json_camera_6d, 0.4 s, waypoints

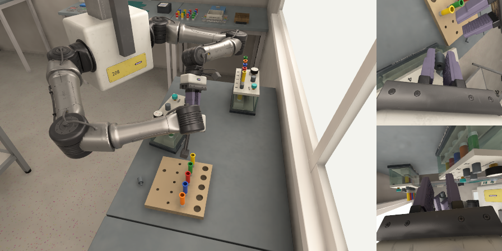R 10 1 838, 3 10 99, -100 -1 3, 24. L 18 -87 896, -3 100 5, -73 1 -68, 17. Base. Camera 739, 1 -74 -67
{"right": {"position": [0.010, 0.001, 0.838], "rotation": [-0.009, 0.995, -0.097, -1.000, -0.006, 0.027], "gripper": 0.024}, "left": {"position": [0.018, -0.087, 0.896], "rotation": [0.683, 0.053, -0.729, -0.730, 0.011, -0.683], "gripper": 0.017}, "base": [0.000, 0.000, 0.000]}

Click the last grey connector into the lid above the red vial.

{"right": {"position": [-0.068, 0.080, 0.821], "rotation": [0.130, 0.909, -0.396, -0.991, 0.124, -0.042], "gripper": 0.027}, "left": {"position": [-0.024, -0.091, 0.932], "rotation": [0.683, 0.361, -0.635, -0.731, 0.322, -0.602], "gripper": 0.000}, "base": [0.000, 0.000, 0.000]}
